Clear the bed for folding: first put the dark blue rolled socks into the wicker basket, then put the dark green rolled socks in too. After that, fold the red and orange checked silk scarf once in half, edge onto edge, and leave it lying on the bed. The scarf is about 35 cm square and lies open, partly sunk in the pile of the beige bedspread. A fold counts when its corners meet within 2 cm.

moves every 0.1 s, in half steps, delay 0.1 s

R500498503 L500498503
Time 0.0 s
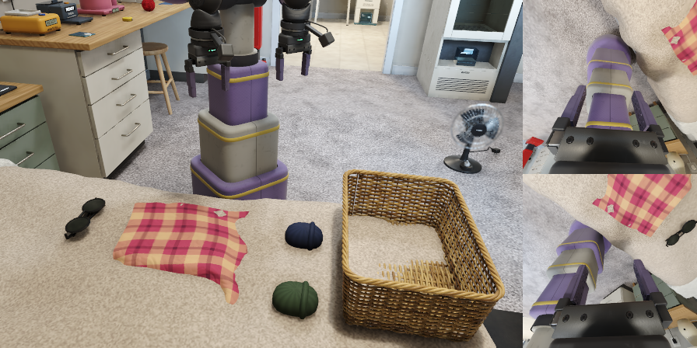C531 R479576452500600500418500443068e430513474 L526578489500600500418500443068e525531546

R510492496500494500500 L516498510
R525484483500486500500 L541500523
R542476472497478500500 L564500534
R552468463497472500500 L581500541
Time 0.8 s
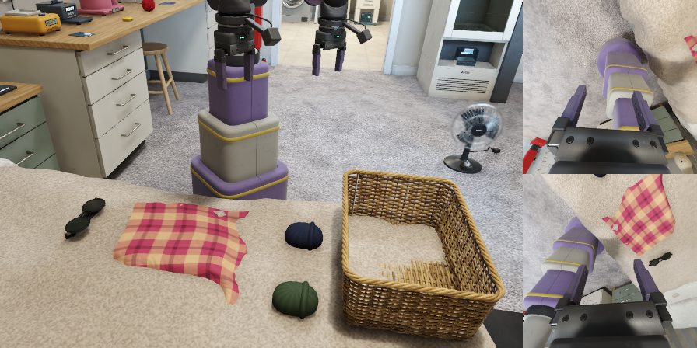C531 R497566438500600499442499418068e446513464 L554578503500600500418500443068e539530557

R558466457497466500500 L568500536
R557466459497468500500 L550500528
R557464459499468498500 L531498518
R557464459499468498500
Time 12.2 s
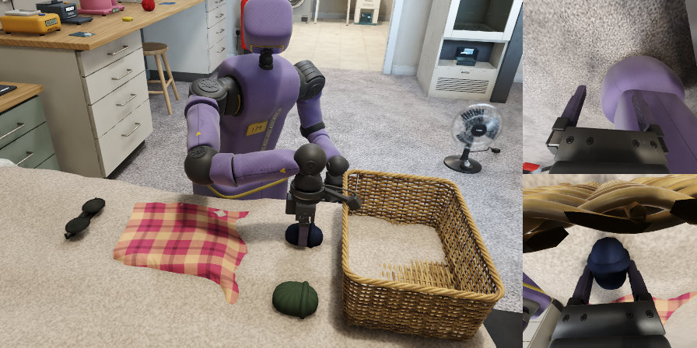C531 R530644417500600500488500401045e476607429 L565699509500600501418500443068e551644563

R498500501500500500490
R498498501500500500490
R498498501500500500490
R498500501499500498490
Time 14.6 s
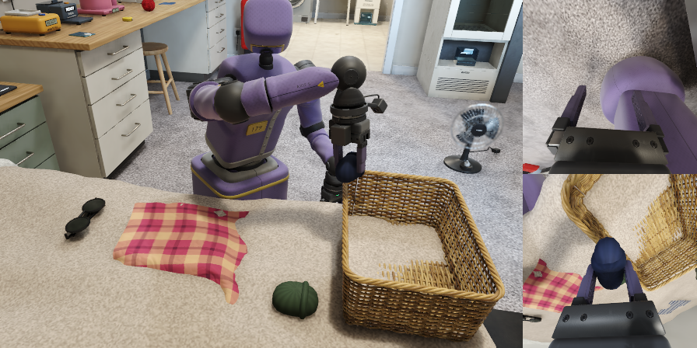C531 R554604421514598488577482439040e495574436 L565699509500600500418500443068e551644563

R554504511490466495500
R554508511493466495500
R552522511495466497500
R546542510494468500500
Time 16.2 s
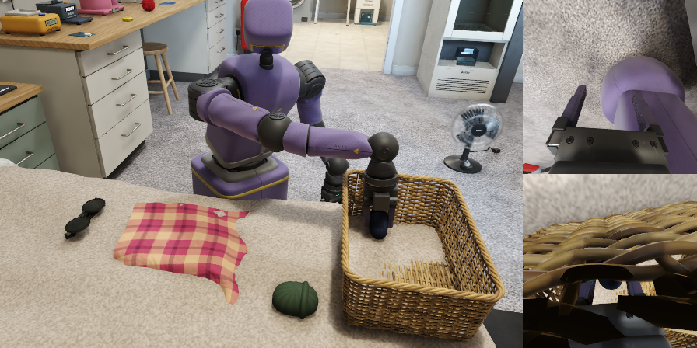C531 R573642424511599493598488482040e514594445 L565699509500600500418500443068e551644563

hold
R494498502500500500529
hold
hold
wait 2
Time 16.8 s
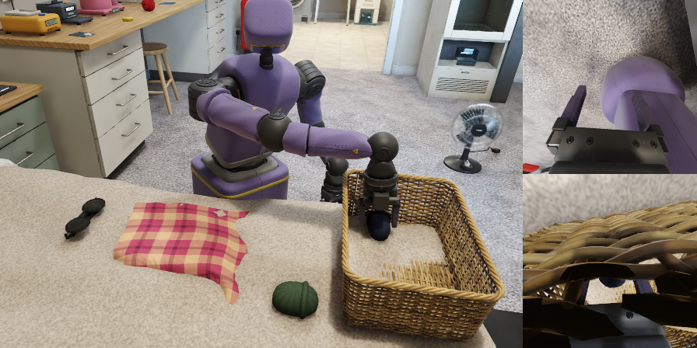C531 R573642424510599493598489482068e514594445 L565699509500600500418500443068e551644563

hold
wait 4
R494484502499500498500
R491456505
R491430505499504496500
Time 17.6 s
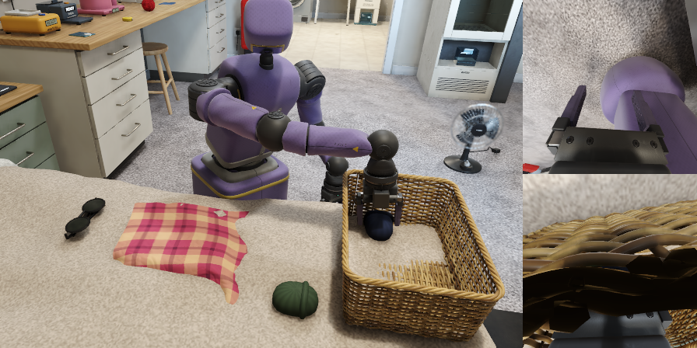C531 R572637424511599493598488482068e513592443 L565699509500600500418500443068e551644563

R495410504498510491500e489452496
R496398501497516487500
R493394498495520485500
R484406490495524485500
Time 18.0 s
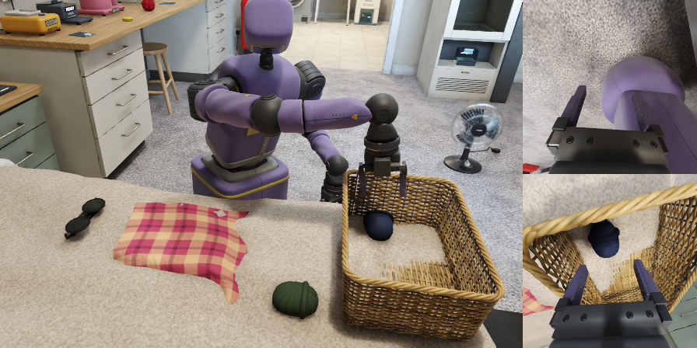C531 R572616424519598488594479472068e509581442 L565699509500600500418500443068e551644563

R469432479498530489500
R456458467501534492500
R446478462502536493500
R441492459502536496500
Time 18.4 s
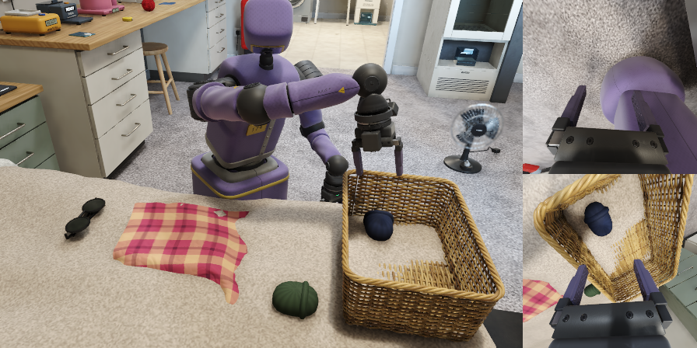C531 R565606418522596483584473453068e503577439 L565699509500600500418500443068e551644563

R439498457502536496500e456502477
R441500459505536496500e457500481
R439498460505536496500
R438500459503536497500
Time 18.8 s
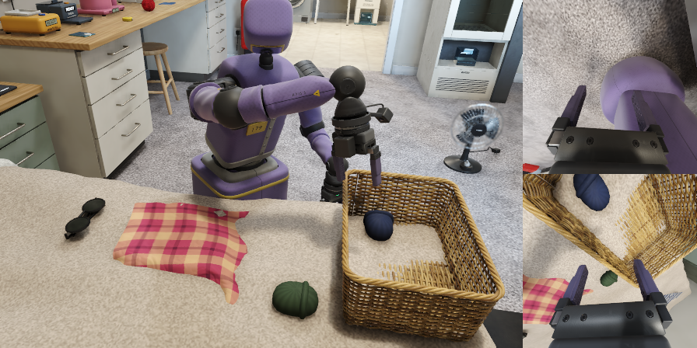C531 R550605408520596479564471429068e489576433 L565699509500600500418500443068e551644563

R441500459503536497500
R441498459503536497500
R441498459503536497500
R441500459502536496500
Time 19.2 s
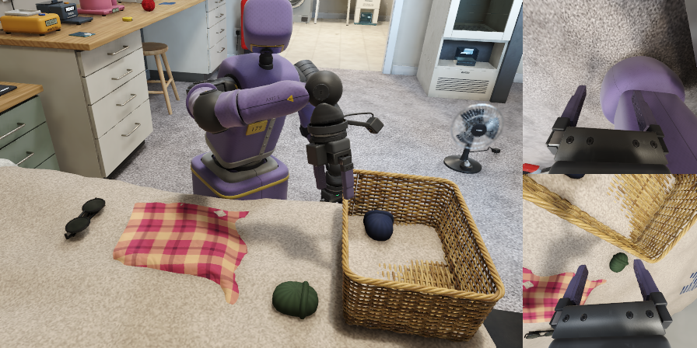C531 R537605398516596477541472413068e481578430 L565699509500600500418500443068e551644563

R441500459502536496500
R442502460503536497500
R443508462503536497500e479504500
R447520464505536496500e482508497
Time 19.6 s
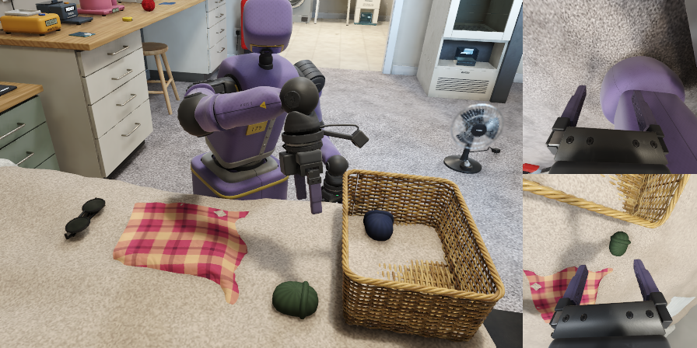C531 R526606389513596475517473405068e475579429 L565699509500600500418500443068e551644563

R450534464505534496500e488518495
R458552467505534496500e486526496
R468572475506530495500
R477574483506524495500
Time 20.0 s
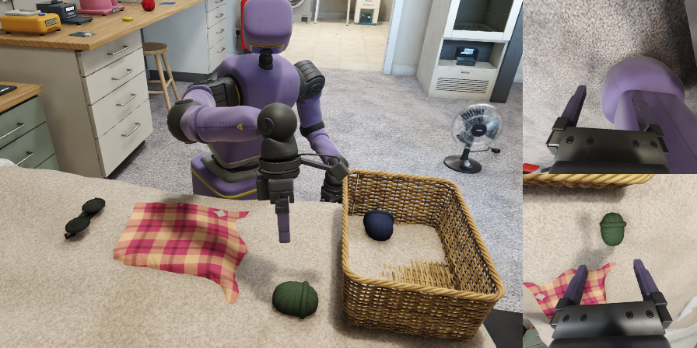C531 R515618381510597477488478403068e469584428 L565699509500600500418500443068e551644563

R484560487506518498500
R492538494503512497500
R497514500
hold
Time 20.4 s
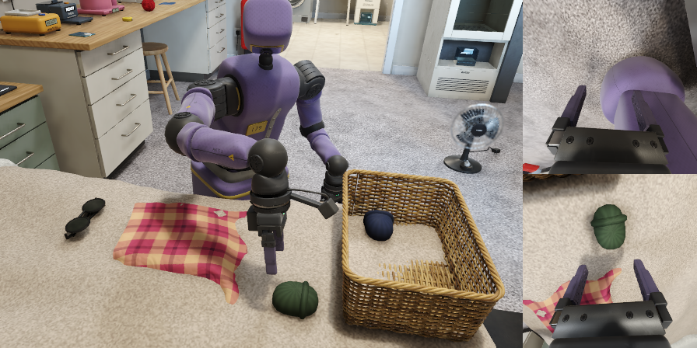C531 R513627378510597479479481404068e468588428 L565699509500600500418500443068e551644563

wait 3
R501498504
hold
R500498503
hold
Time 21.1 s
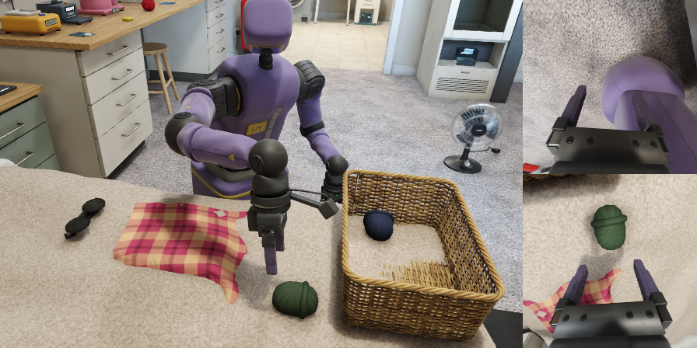C531 R513627378510597479479481404068e469588428 L565699509500600500418500443068e551644563

hold
R520516493498498501500
R539536484498496501500
R538548483498496501500
R525552486497496500500
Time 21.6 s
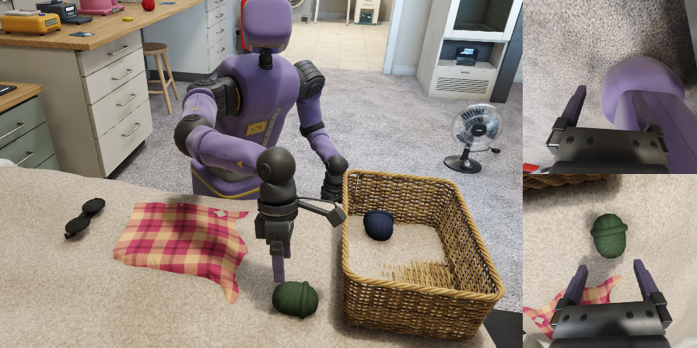C531 R519633376509597479481481404068e478591428 L565699509500600500418500443068e551644563

R513548491
R505538493
R502520499500500500500
R500510503
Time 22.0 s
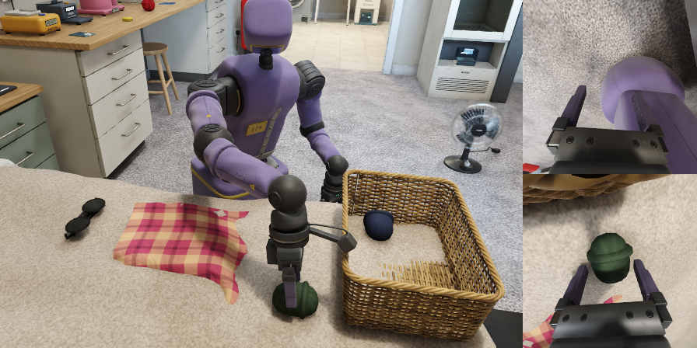C531 R522641373510597478482480404068e483595429 L565699509500600500418500443068e551644563

hold
hold
R498510501497500500460
R498508501497500500460
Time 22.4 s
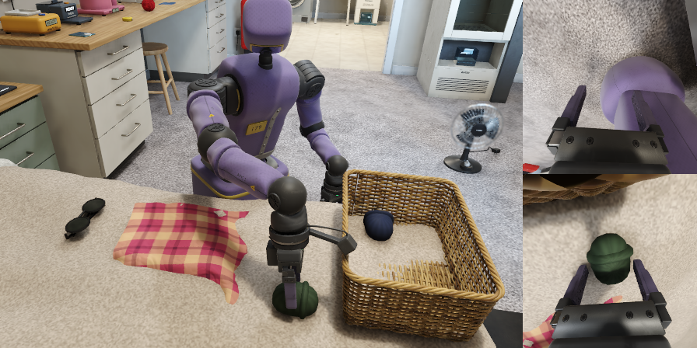C531 R522642373510597479482481403067e484595429 L565699509500600500418500443068e551644563

R497508500497500500460
R499508498497500500460
R497506500497500500490
R497506497497500500490
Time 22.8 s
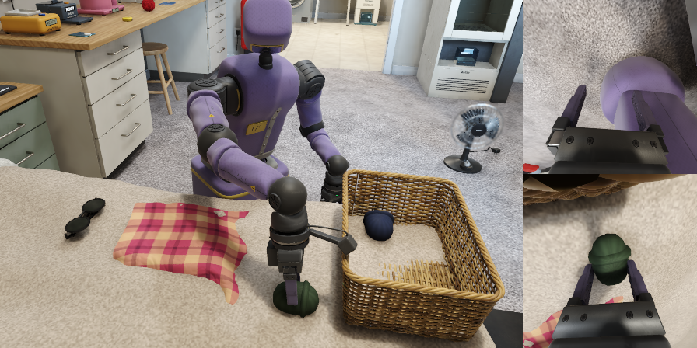C531 R522642373510597479482481403045e484595429 L565699509500600500418500443068e551644563

R497504500498500501490
R497504503500500500490
R497504503499500498490
R497504503500502500490
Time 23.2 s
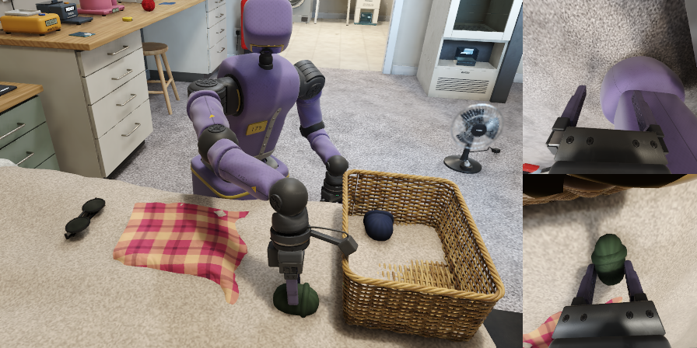C531 R522642373510597478482480404039e483595429 L565699509500600500418500443068e551644563

R497502503500502500490
R495502504500500500490
hold
hold
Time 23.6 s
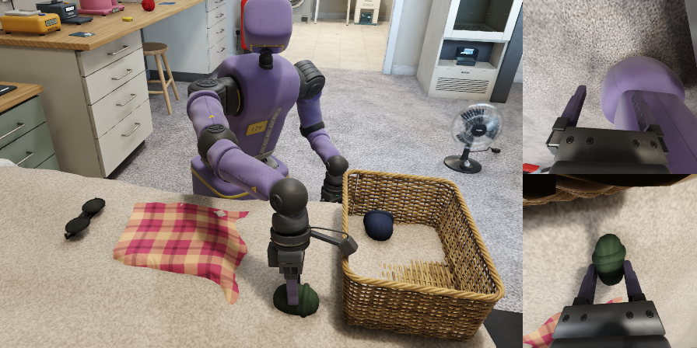C531 R522642373510597478482480404037e484595429 L565699509500600500418500443068e551644563

R495474507499508496500
R494442511496516493500
R495414515496520490500
R493402517495524488500e476454500
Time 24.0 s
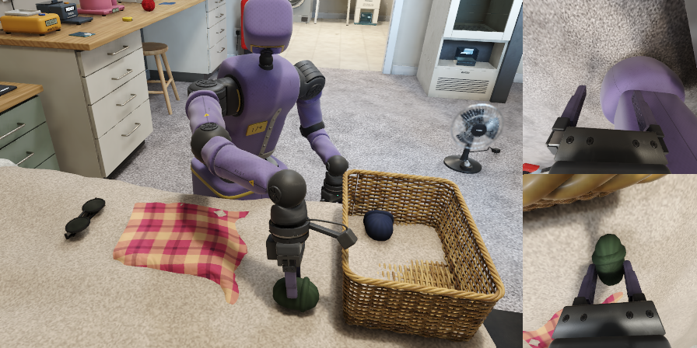C531 R521634374511596475474479406038e478591428 L565699509500600500418500443068e551644563

R493396517495526488500
R494398518495526488500
R506408519497528487500
R518422521500530484500
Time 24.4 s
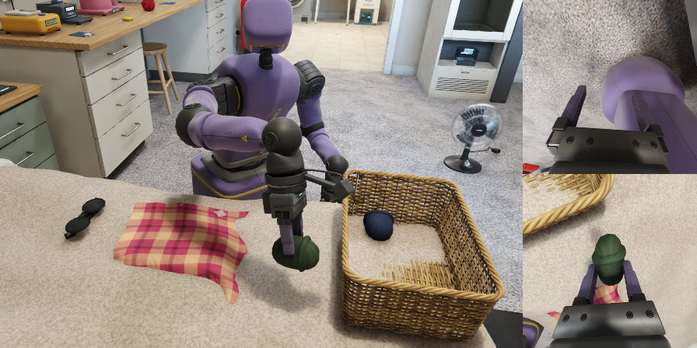C531 R521612377515594469453479414038e474581429 L565699509500600500418500443068e551644563

R533446527503530482500
R545468530506528482500
R553486531507528481500
R559496531509528479500
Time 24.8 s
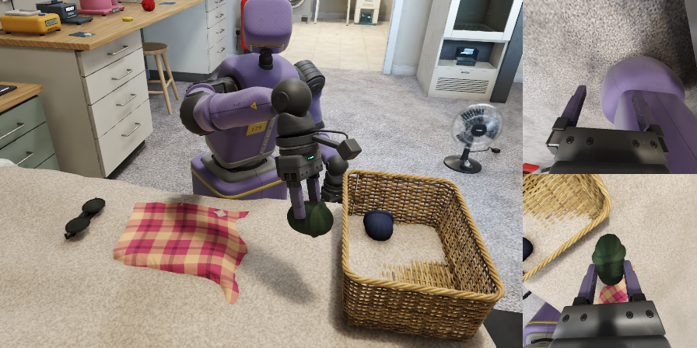C531 R529602382520593468433489427038e479578430 L565699509500600500418500443068e551644563

R560500533509528479500
R560500533509528479500e536498508
R562500531509528479500e539498509
R562500531509528479500e540502510
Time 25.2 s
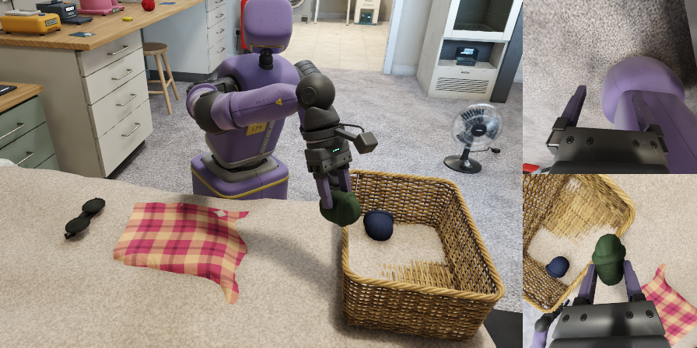C531 R543602389527591469418505443038e486577431 L565699509500600500418500443068e551644563

R560502533509528479500
R559500531510526478500
R560500530510526478500
R560502530509528479500
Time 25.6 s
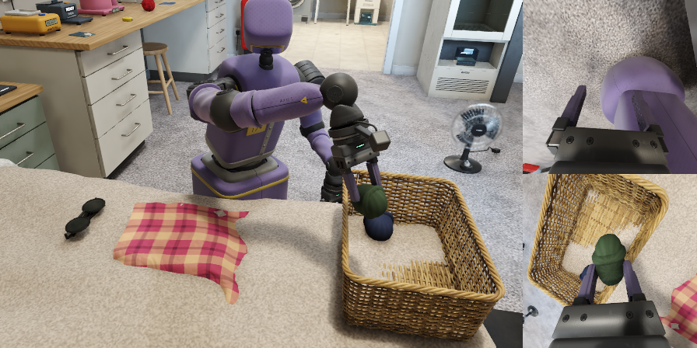C531 R557602395534589469410522463038e494578434 L565699509500600500418500443068e551644563

R559502531509528479500
R556506531510528481500
R552526527511528482500
R545548525512528487500
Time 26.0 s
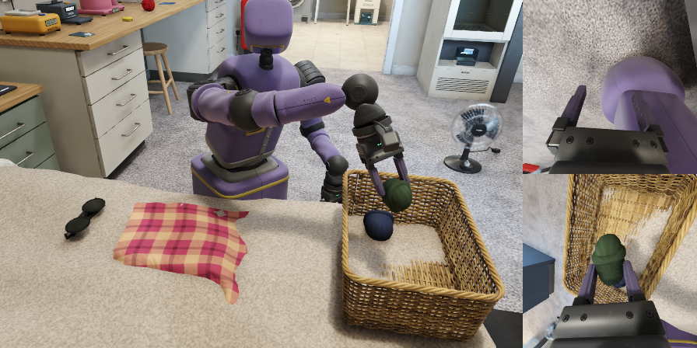C531 R571604401540586467408537485038e502580438 L565699509500600500418500443068e551644563

R526572517513524494500
R505592509513518500500
R495596504513514502500e513542502
R494588505512510505500
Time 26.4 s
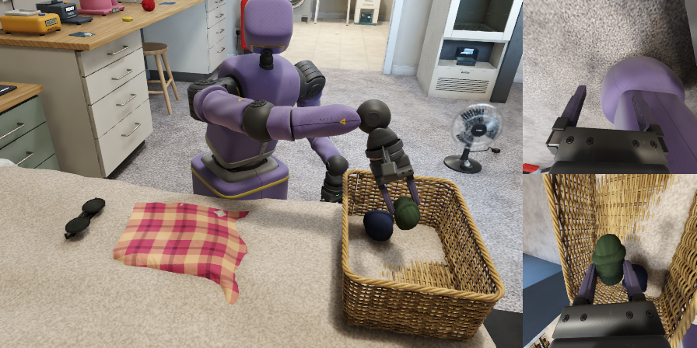C531 R576622404537587469409541505038e506589438 L565699509500600500418500443068e551644563

R494568505508508503500
R495552504507506502500
R494538502
R494526502
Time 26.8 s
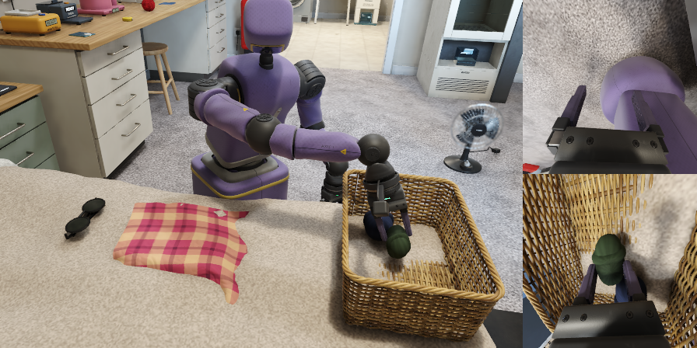C531 R576636404534590473408538513037e508595440 L565699509500600500418500443068e551644563

R494512502
hold
hold
R495504504500500500531
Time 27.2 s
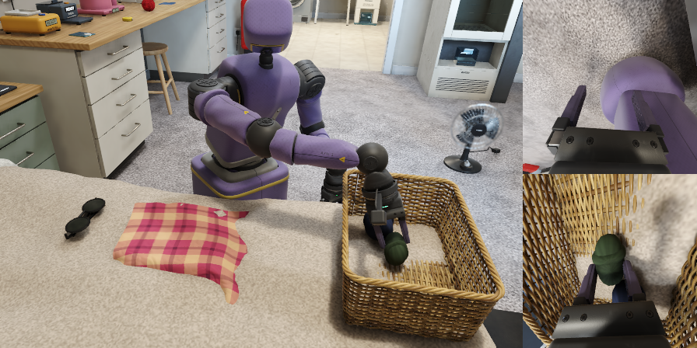C531 R576639404534590473408538513037e508596440 L565699509500600500418500443068e551644563

hold
hold
hold
hold
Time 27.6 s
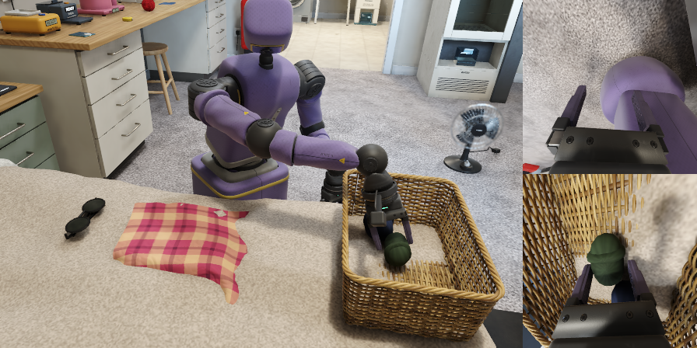C531 R576640404534590473408538513066e508596440 L565699509500600500418500443068e551644563

hold
R494496502
hold
hold
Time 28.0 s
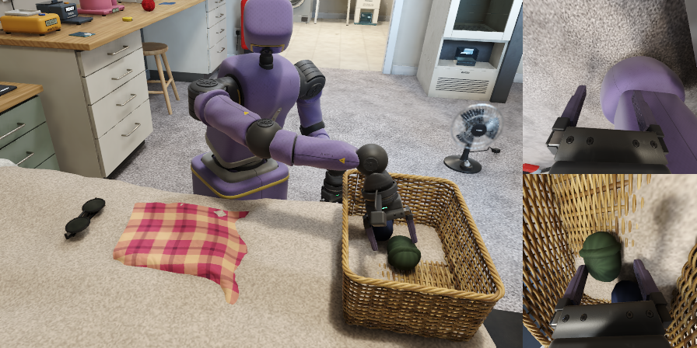C531 R576639404534590473408538513068e508596440 L565699509500600500418500443068e551644563

hold
R492488507
R485468510
R478454514
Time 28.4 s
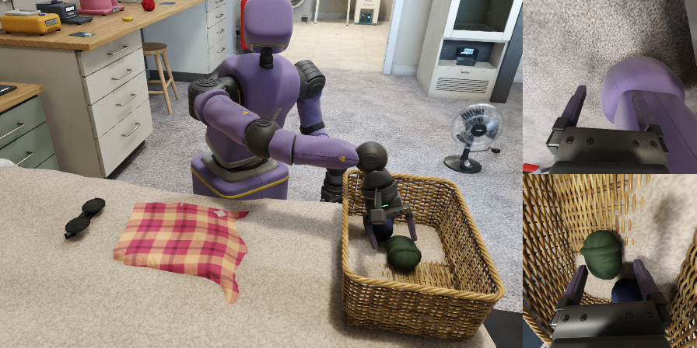C531 R575636405534590473408538513068e506595438 L565699509500600500418500443068e551644563

R477450517
R482464513
R491484505
R497496503
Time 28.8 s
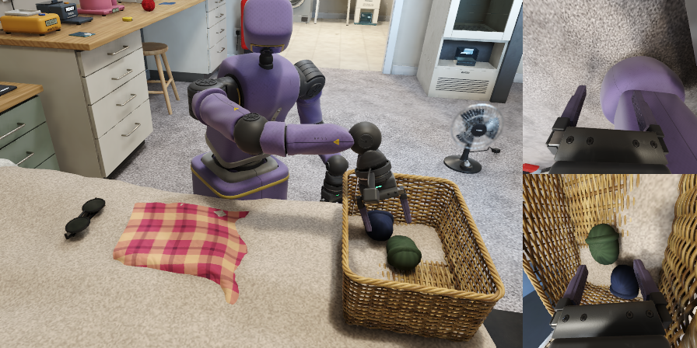C531 R572629407534590473408538513068e502591436 L565699509500600500418500443068e551644563

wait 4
R496498501
hold
hold
hold
R496490501 L500490500
R496474501e508496509 L500476500e505484496
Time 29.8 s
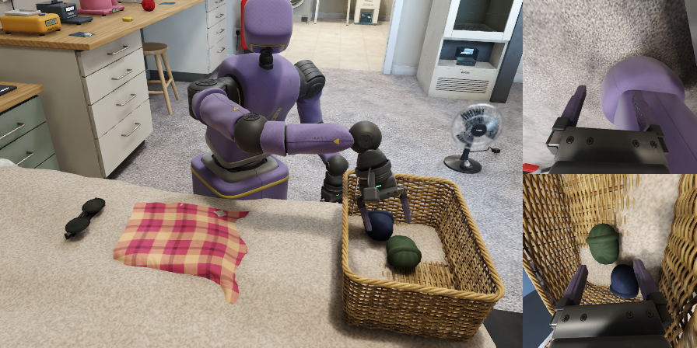C531 R572628407534590473408538513068e502591435 L565698509500600500418500443068e551644563

R495458504499500498500e510488518 L500462500e505468496
R495450504e514478522 L500452500e505460496
R496446501e517470525 L500448500e503460497
R497450503e517466525 L499450498499500498500e502460496
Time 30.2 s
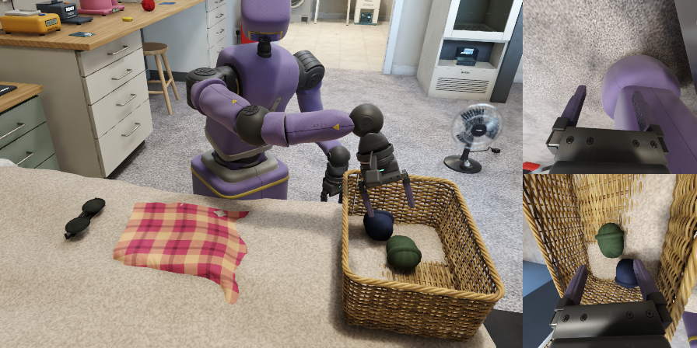C531 R572617407534590472409539512068e503586439 L566688509500600500418500443068e552635564

R497458503e515464524 L497456500e500462497
R497460503e514462522 L498458501500500500500e502464496
R497460503e514462522 L498460501e502464496
R496460501e515460524 L498460501e502464496
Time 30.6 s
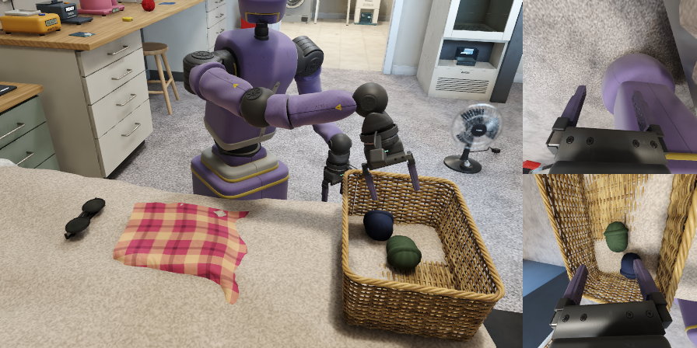C531 R572608407534590472409539512068e505577444 L566679509501600499418500443068e552627564

R494462502e515458524 L498462501e500464494
R494462502e517456525 L498462501e500462494
R494466502e518454530 L497464503501500502500e502462493
R495478504500500500500e519456528 L497472503e501466492
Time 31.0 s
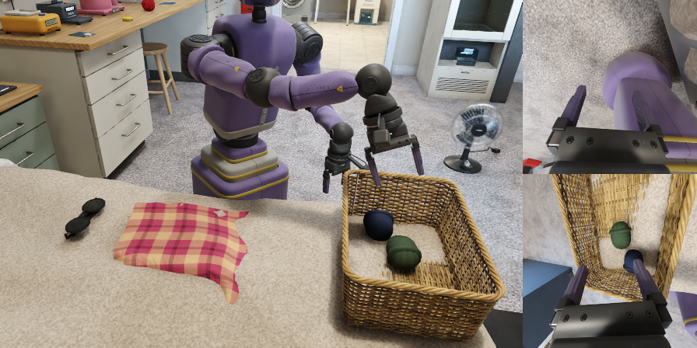C531 R572600407534590473408538512068e508568449 L566670509500600500418500443068e552618564

Re515474521 Le502482493
R494500502500500500500
hold
hold
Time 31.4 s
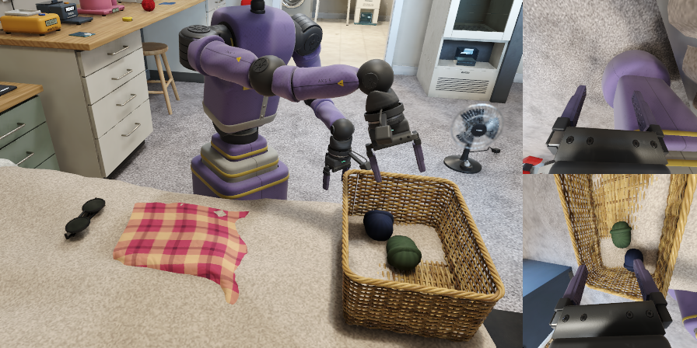C531 R572599407534590473408538512068e509565451 L566669509500600500418500443068e552615564

R494494505
R491496505500500500460
R472502508501500502460
R447508509502498506460
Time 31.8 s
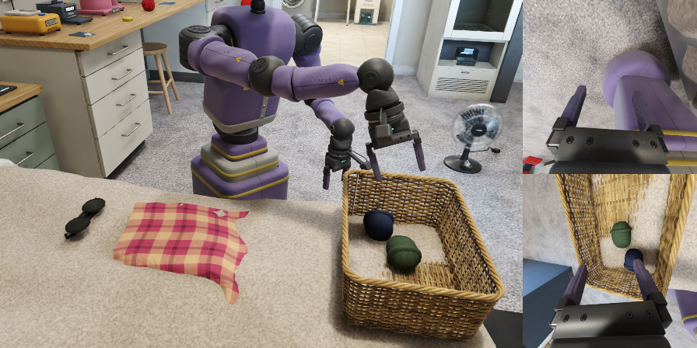C531 R570599407533590473408537512058e507568449 L566669509500600500418500443068e552615564

R423514511504496507464
R405518516505496509500
R395520516505496512500
R392522516505494512500
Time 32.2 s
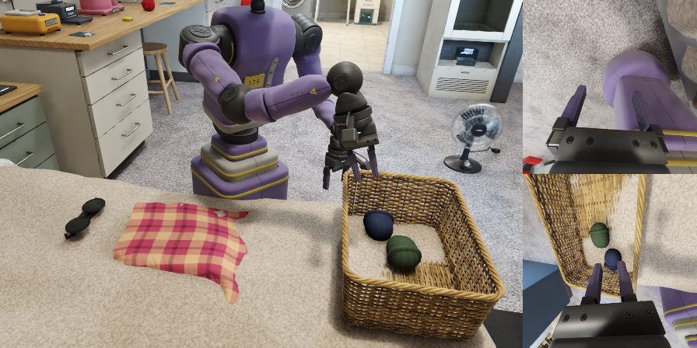C531 R551603410528593476405531511022e490581441 L566669509500600500418500443068e552615564

R395522516506494510500 L498498501
R397522515508494512500
R397522515506494513500e413504491
R397524518506496513500e407494493
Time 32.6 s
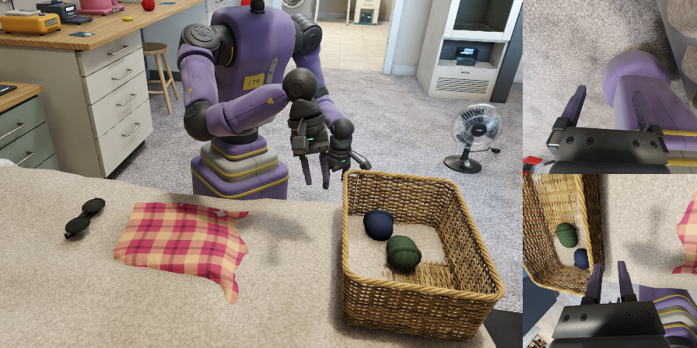C531 R529608413521596481403523507022e470586439 L566669509500600500418500443068e552615564

R397528518508496512500
R398530517508494512500
R399532518508496512500
R402536521509496511500
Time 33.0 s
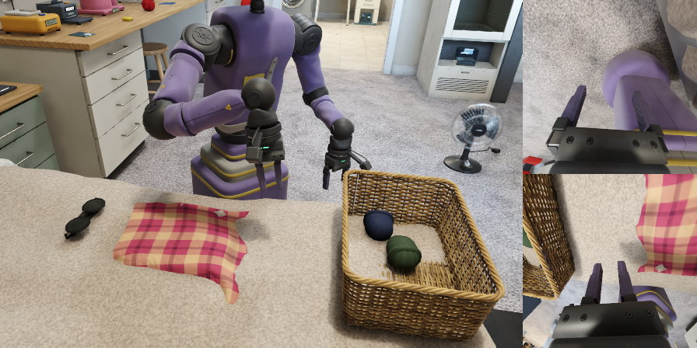C531 R507615417514598486401515505022e450586442 L565669509500600500418500443068e552615564

R404538520509496511500
R405540519508496509500
R405542521508496509500
R406544523509496511500
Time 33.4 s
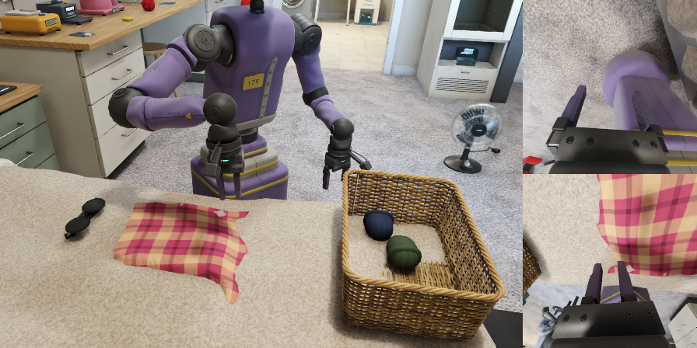C531 R486624421508599492400508502022e432581449 L565669509500600500418500443068e552615564

R410542522509496511500
R416538519508496509500
R429530516507496508500
R448522513505498506500
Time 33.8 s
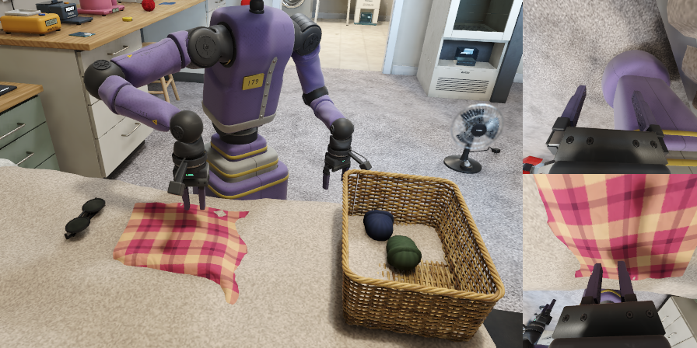C531 R468633425501600499400501499022e422568455 L565669509500600500418500443068e552615563

R470512508
hold
hold
hold
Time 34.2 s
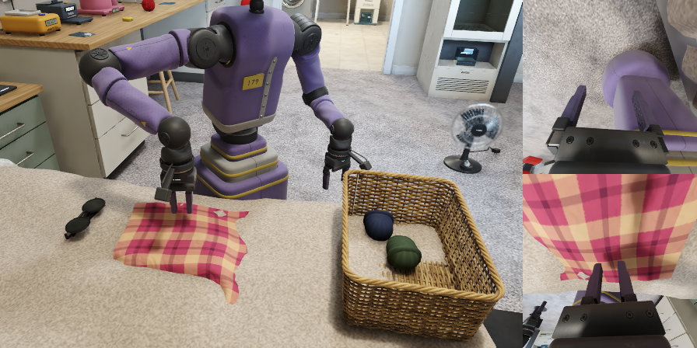C531 R464635425500600500400500499022e422565455 L565669509500600500418500443068e552615563

R500498503
R500504503
R500520503
R500530503
R500528503
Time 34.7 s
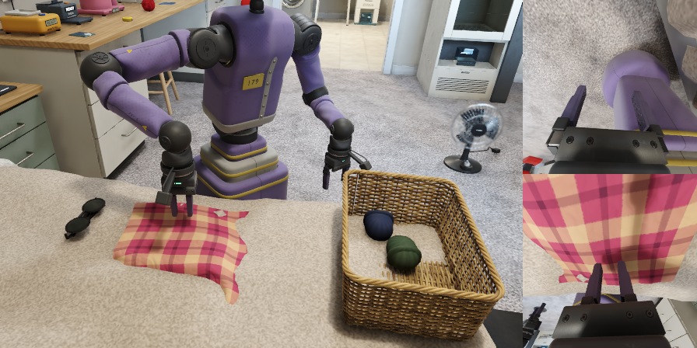C531 R464639425500600500400500499022e422568455 L565669509500600500418500443068e552615563

R500520503
R500514503500498500500
R500512503
hold
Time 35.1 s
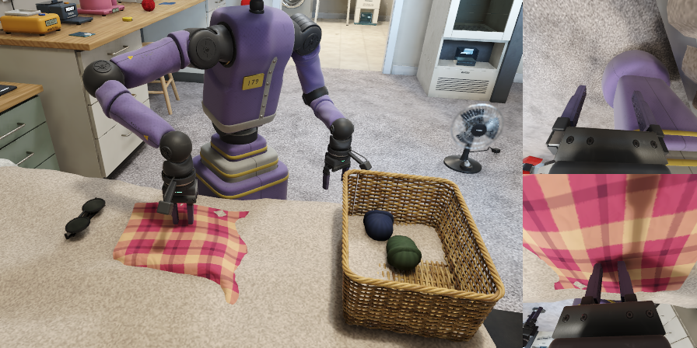C531 R464643425500600500400500498022e423571455 L565669509500600500418500443068e552615563

hold
R490502506
R479502510
R475502514
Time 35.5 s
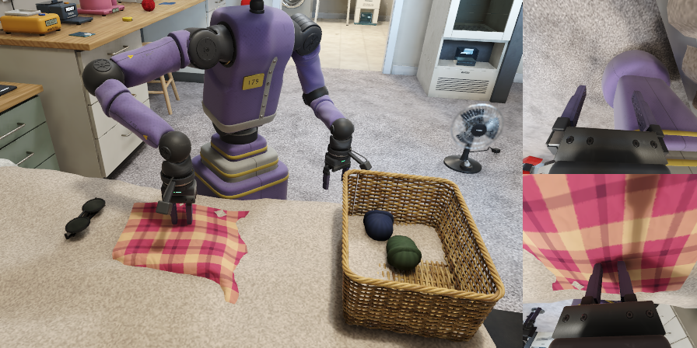C531 R462643426500600500400500498022e422569455 L565669509500600500418500443068e552615563

R475502514
R474502512
R476500512
R484500509
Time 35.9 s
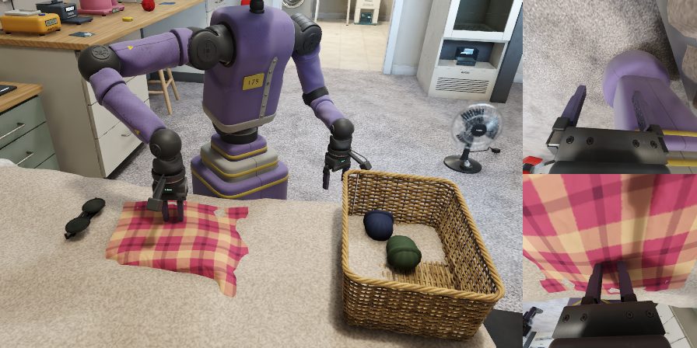C531 R457643428500600500400500498022e421562456 L565669509500600500418500443068e552615563

hold
hold
hold
R511478509
R525460520
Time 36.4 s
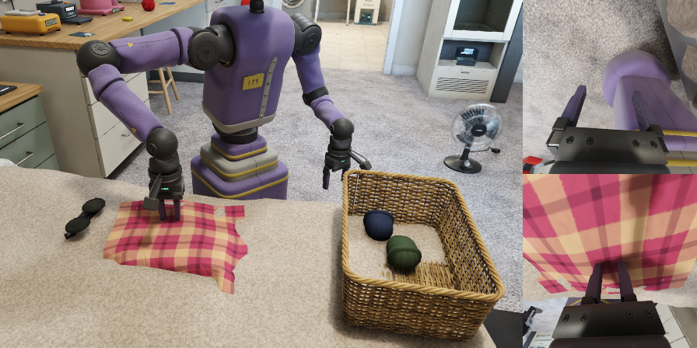C531 R456643429500600500400500498022e421561456 L565669509500600500418500443068e552615563

R553474536500498500500
R579498548500494500500
R588508553500494500500
R590510555500496500500
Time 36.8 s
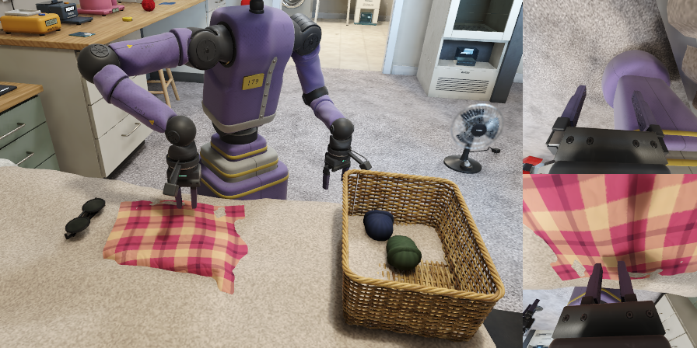C531 R470639437500600500400500496022e423572455 L565669509500600500418500443068e552615563

R588508553499496498500
R580508550499496498500
R565506542502496499500
R545504530502496499500
